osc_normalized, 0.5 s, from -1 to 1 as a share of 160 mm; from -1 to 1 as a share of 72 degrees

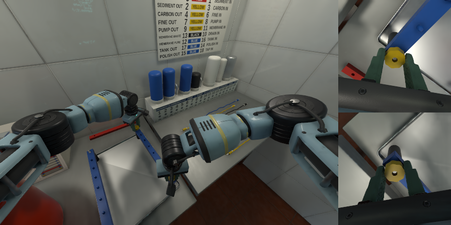R 368 -10 102, 0 0 -100, -17 99 0, 30. L 649 202 102, -1 0 -100, -89 45 0, 31. Base. Head 0 40. Camera 179 0 614, 77 0 -64, 0 -100 0

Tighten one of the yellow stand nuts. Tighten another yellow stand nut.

[-0.001, 0.007, -0.002, 0.000, 0.001, -0.805, 0.60, -0.002, 0.003, -0.002, -0.005, -0.002, -0.807, 0.61, 0.000, 0.000, 0.000, 0.000, 0.000]
